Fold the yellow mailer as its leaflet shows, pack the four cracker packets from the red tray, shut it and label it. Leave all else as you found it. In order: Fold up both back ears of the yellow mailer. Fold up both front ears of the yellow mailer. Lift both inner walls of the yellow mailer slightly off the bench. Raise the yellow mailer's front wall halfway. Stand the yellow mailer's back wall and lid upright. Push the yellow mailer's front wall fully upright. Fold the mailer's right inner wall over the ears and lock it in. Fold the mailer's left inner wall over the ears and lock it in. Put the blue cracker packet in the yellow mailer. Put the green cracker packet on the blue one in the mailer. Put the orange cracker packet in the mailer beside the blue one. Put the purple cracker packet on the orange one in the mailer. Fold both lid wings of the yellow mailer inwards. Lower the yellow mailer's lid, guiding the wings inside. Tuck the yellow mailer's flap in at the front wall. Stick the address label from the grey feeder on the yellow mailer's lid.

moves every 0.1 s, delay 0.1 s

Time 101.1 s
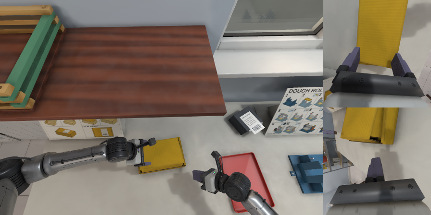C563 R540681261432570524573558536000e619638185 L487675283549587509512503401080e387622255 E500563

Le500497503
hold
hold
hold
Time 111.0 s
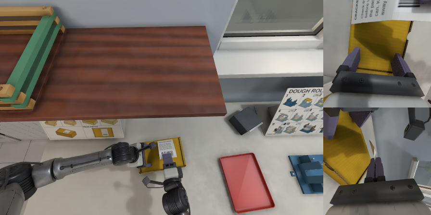C563 R509672281486534593495406534000e547648163 L487691283549586511516503401080e391628252 E500563

hold
hold
hold
R501501499
hold
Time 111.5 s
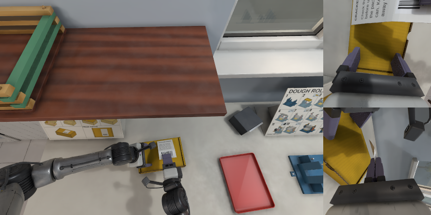C563 R509672281485534593495406534000e547648163 L487690283549587511516503401080e390627252 E500563

hold
R501500499
hold
hold
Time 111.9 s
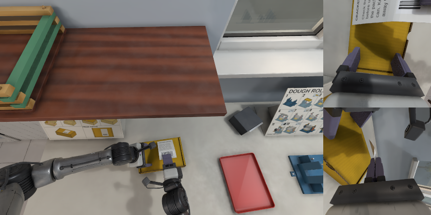C563 R509672281485534593495406534000e547648162 L487690283549587511516503401080e390627252 E500563

R498509498
R496517496500499500500e498499500
R497520493498499500500e507502501
R501520493496500499500e509502501
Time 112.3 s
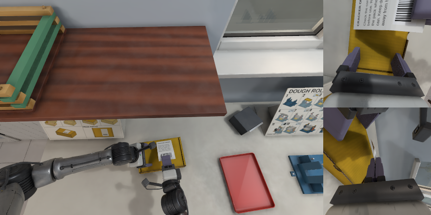C563 R508677280485535592495406534000e546647162 L487691283549586511516503401080e391627252 E500563

R502521493494500499500e507502502
R501521494493500499500
R501519495492500498500
R501515496492500499515
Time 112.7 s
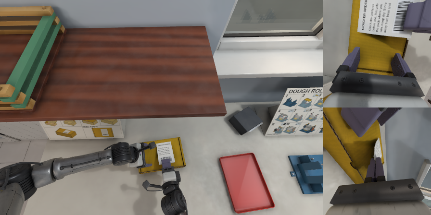C563 R508686277485543589493410543000e549648163 L487691283549587511516503401080e390627252 E500563

R501508498
hold
hold
hold
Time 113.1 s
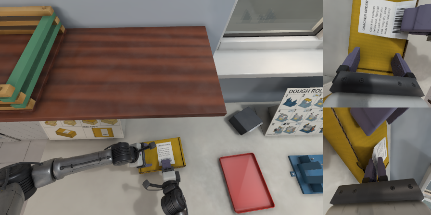C563 R508689276486548586493412548012e551650165 L487691283549587511516503401080e390627252 E500563

hold
hold
hold
R500499500
hold
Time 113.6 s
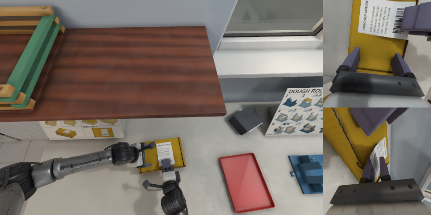C563 R509689276486548586493412548015e551650165 L487691283549587511516503401080e390627252 E500563

hold
hold
R505498488
R508497478499500499485
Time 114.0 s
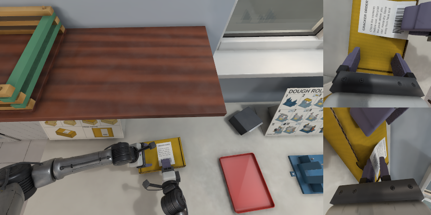C563 R508689276486548586493412548015e551650165 L487691283549587511516503401080e390627252 E500563

R507495480498500499500
R504491491496500499500
R501486502490500499500
R499483510483500498500
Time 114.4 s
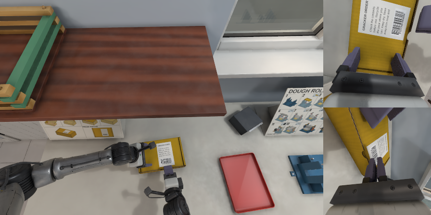C563 R511686269486551585492414551001e554647159 L487691283549587511516503401080e390627252 E500563

R496489524481500497500
R494498536482499497500
R492502545482500497500
R492502546483500497500
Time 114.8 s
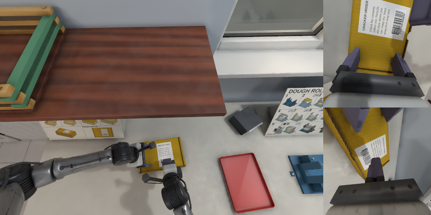C563 R509682279489572569488430571000e554655176 L487691283549587511516503401080e390627252 E500563

R494503539487500498500e477506552
R496506529492500499500e484502536
R497514520496500500500
R499519515
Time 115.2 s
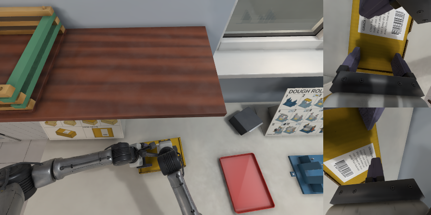C563 R506684296491584553486446583000e545658198 L487691283549587511516503401080e390628252 E500563

R500514508
R500505502
hold
hold
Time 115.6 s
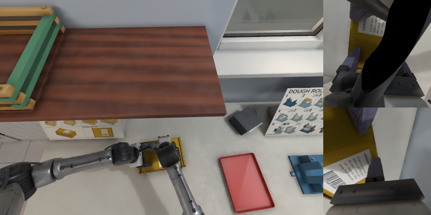C563 R506689301491585553486447584000e545658203 L487691283549587511516503401080e390627252 E500563

hold
R501503499
R501507499
R501509499
R500507500
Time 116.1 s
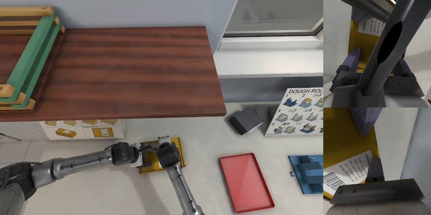C563 R506691301491585553486447583000e545658203 L487691283549587511516503401080e390627252 E500563

R500505500
R501505498499500499500
R502505492
R503505484
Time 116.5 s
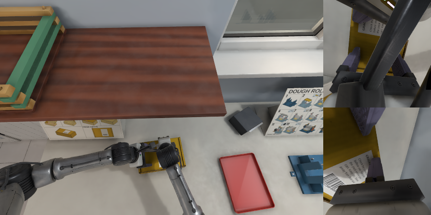C563 R506691300491584553486446583000e545658202 L487691283549587511516503401080e390627252 E500563

R504506476
R505506474
R505506475
R504506475
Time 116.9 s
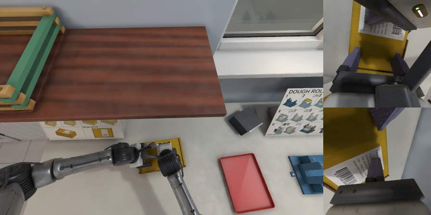C563 R507691293491584554486445583000e547658196 L487691283549587511516503401079e390628251 E500563

R504506475e502497479
R504505474
R505505474
R505505475
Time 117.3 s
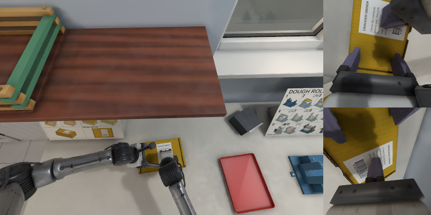C563 R508692285491584553486446583000e549657187 L487691283549586511515503401079e390628251 E500563

R505505476
R504505477498500500500
R503505483
hold
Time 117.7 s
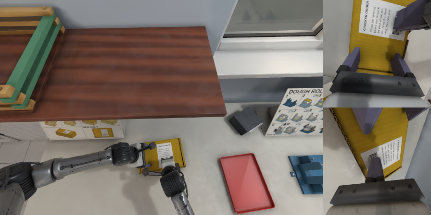C563 R510692277491584554486446583000e551656180 L487691283549587511515503401079e390628252 E500563

hold
hold
R501494495 L500500500500499500500
R501484495498500500540 L501491500
R501478498499500500540 L501483500
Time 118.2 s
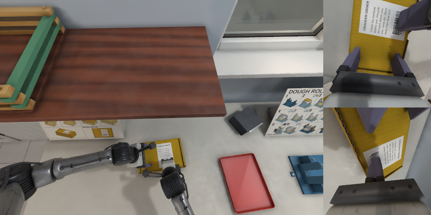C563 R510691276491584553486446583000e552655179 L487690283549587511516503401080e390627252 E500563

R504480502500500500540 L497480501499499500500
R514483503500500500540e503500500 L490481498
R526485503500500500540 L482482493499500499500
R539486505500500500540 L471483489
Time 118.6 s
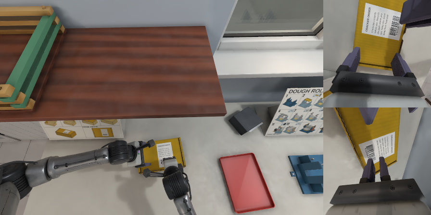C563 R513682276491585552486447584019e552655179 L485682283549587510517502401080e387624252 E500563

R550487508500500500532 L462483486499500500500
R561489509e541502505 L455483483498500500500
R562491509e542499504 L453485483
R539495506 L470491489
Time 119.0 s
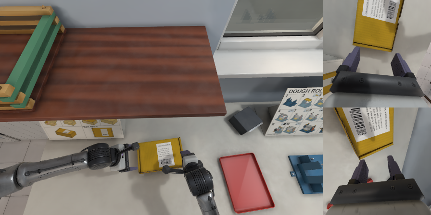C563 R534676279491585552486447584055e566656180 L469674277549587509517501401080e373613244 E500563

R513498502 L490498496
R501500501
L500501500
hold
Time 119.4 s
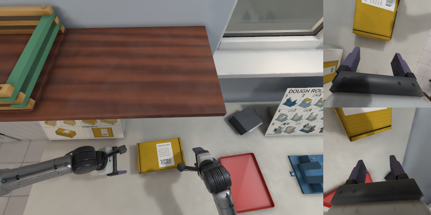C563 R544675280491585552486447584060e573656181 L461672274549587509517500401080e367607239 E500563

hold
R499501500
hold
L500501500
hold
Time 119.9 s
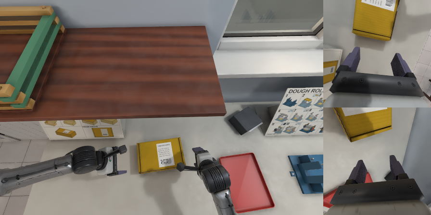C563 R544675280491585552486447584060e573656181 L461672274549587509517500401080e367607239 E500563

hold
hold
hold
hold
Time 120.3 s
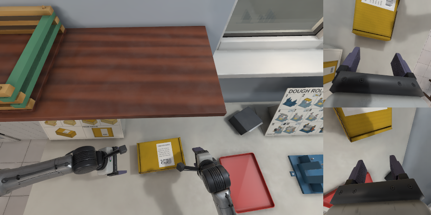C563 R544675280491585552486447584060e573656181 L461673274549587509517500401080e367607239 E500563

hold
hold
hold
hold
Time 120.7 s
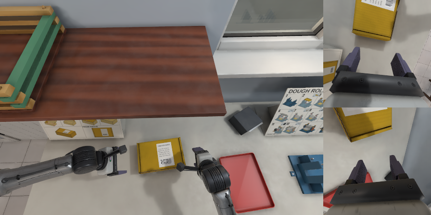C563 R544675280491585552486447584060e573656181 L461673274549587509517500401080e367607239 E500563

done
